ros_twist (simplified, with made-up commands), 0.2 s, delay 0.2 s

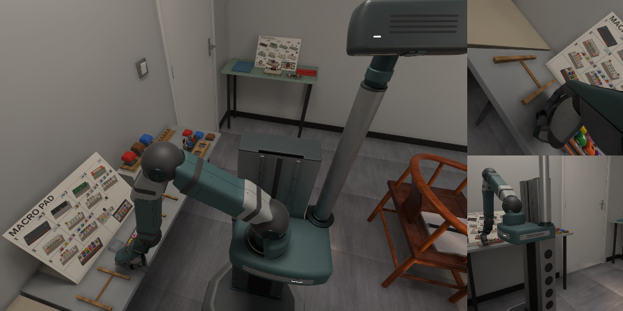R 147 -485 757, -2 0 -100, 18 -98 0, 5, tips 17 31 106, 18 59 107, 6 43 74. Base. Camera 479 -19 1691, -74 -15 -65, -21 98 1

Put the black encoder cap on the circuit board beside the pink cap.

twist: {linear: {x: 0.000, y: -0.001, z: 0.098}, angular: {x: 0.00, y: 0.00, z: 0.00}}
gripper: {position: 0.000}
thumb: {thumb_x: 0.001, thumb_y: 0.006, thumb_z: 0.000}
index: {index_x: 0.001, index_y: -0.007, index_z: -0.004}
middle: {middle_x: 0.000, middle_y: 0.000, middle_z: -0.013}
cmd_vel: {linear: {x: 0.000, y: 0.000}, angular: {z: 0.00}}
